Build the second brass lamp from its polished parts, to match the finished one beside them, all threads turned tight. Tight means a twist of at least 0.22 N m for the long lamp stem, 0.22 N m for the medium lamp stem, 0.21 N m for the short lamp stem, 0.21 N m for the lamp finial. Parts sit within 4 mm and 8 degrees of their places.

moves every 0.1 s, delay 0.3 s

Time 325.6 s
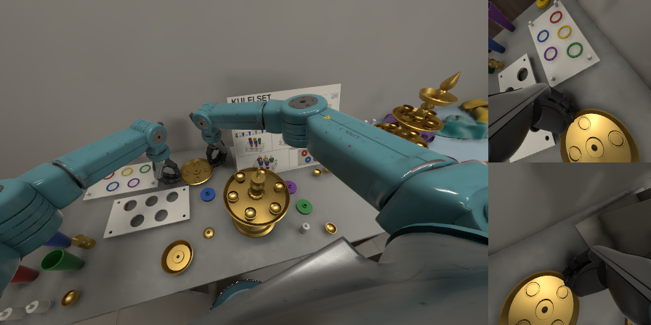C550 R467624356450582473573557539000t516554619i524565625m506564624e535550326 L441624343550582527572443540000t517444618i524436625m507435624e416554271 E476550

R493459494 L509459503e494480500
R493457494 L508456503502502497500e496479501
R493456494499500502500 L508455502e498479502
R493456494t500501500 L508455502501502497500e500478502
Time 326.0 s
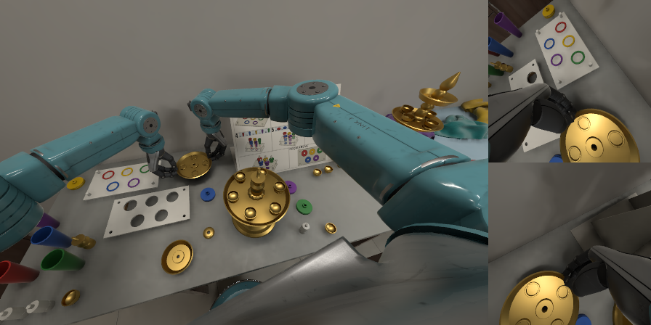C550 R467608357448581472572559537000t516554619i523565625m506564624e538542328 L441609343551581528571442539000t517444618i524436625m507435624e412547271 E476550

R493456494498499503500 L509455503
R493455494498499503500 L508455503
R493455494499500502500 L509455502502502497500
R493455494499500502500t501504498i499491497m499492497 L509455502
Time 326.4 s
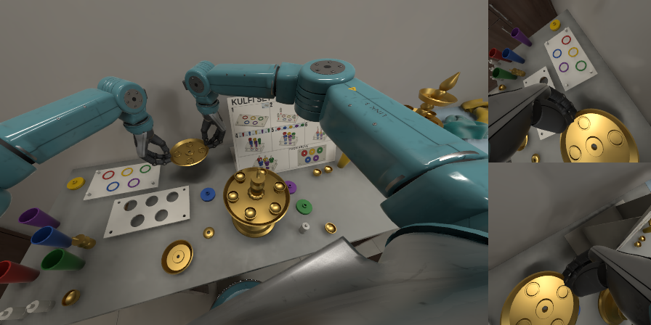C550 R467593357447580473572559537000t516553619i523565625m506564624e540533328 L441593343553580528571440538000t517444618i524436625m507435624e410538271 E476550

R493455494499500503500 L508455503
R493456495 L509456503501502498500
R493457495t500502499m500491497 L509458502501502497500
R493460494499499502500 L508461502
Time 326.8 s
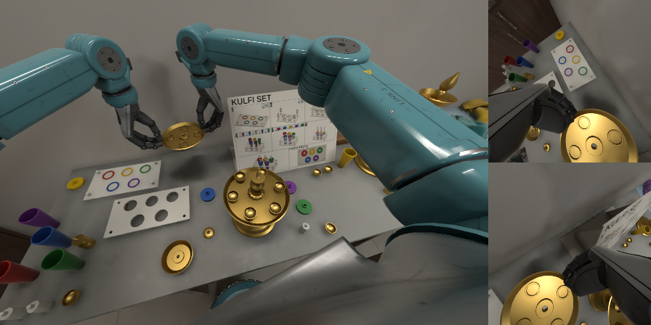C549 R468574357446580473571561535000t517554619i523565625m506564624e540525328 L441574343554579528570439537000t517444618i524436625m507435624e412529271 E476550

R493470494i499490498 L508470502e510482500
R493481494499499502500e493488496 L509480502501502498500
R493490494 L508490502
R493495494499499502500 L508495502
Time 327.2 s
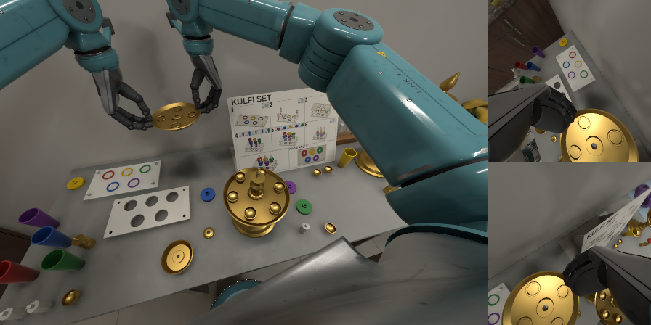C549 R468556357445579473571562535000t517554619i524565625m506564624e538518326 L441556343555579528570438537000t517444618i524436625m507435624e415521271 E476550

hold
R493499495 L509499502
hold
B499501499
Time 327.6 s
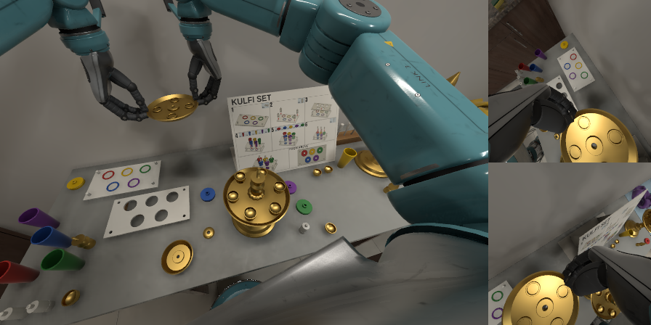C550 R468554356444578473571562534000t517554619i524565625m506564624e538516325 L441554343556578527570438536000t517444618i524436625m507435624e416519271 E476550

B492505491
B480513478
L509498499502501499500 B468521464
B460527454
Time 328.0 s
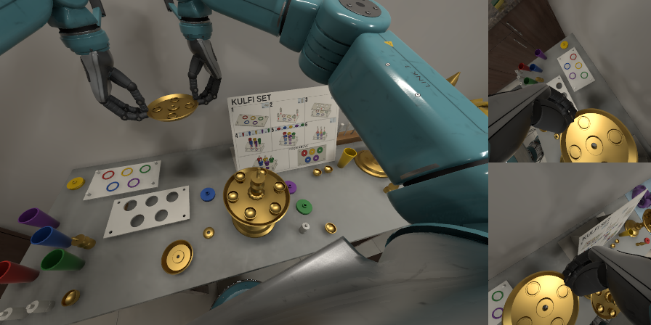C550 R468554356444578472571562534000t517554619i524565625m506564624e538516324 L441554343556579527570438536000t517444618i524436625m507435624e416519270 E476550

B457529450
B460528454
B468522463
B479514476
